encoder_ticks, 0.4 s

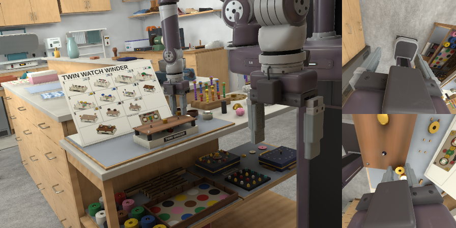R joints 79 43 24 112 -15 0 -82, 120 -488 83, 0 0 -100, 31 -95 0, 36. L joints -2 21 32 104 0 24 2, 405 175 195, 0 0 -100, 0 -100 0, 94. Torso joints 789. Base. Camera 842 469 401, -56 -79 -26, -79 60 -10
2944,2542,2320,3328,1878,2052,1119,36,2023,2282,2407,3228,2048,2324,2072,94,789,0,0,2048

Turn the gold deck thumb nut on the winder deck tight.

2943,2545,2316,3329,1582,2053,851,36,2023,2282,2407,3228,2048,2324,2073,94,789,0,0,2048
